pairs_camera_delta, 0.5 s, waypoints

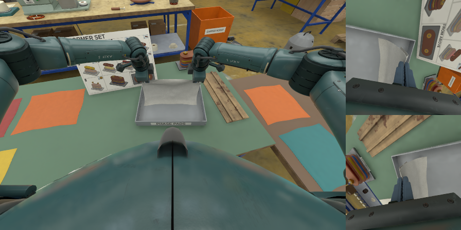R 110 -175 653, 1 24 97, 1 97 -24, 2. L -128 -175 654, 0 24 97, -1 -97 24, 2. Base. Head 0 55. Camera 1420, 0 -57 -82

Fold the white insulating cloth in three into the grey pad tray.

R: position x=+0 y=-9 z=+38 rotation rx=+0.8 ry=+0.0 rz=-0.1 grip=+1 | L: position x=+0 y=-9 z=+38 rotation rx=+0.6 ry=+0.0 rz=+0.0 grip=+1 | base forward=+0 left=+0 turn_left=+0.0 | head pan=+0.1 tilt=+0.0
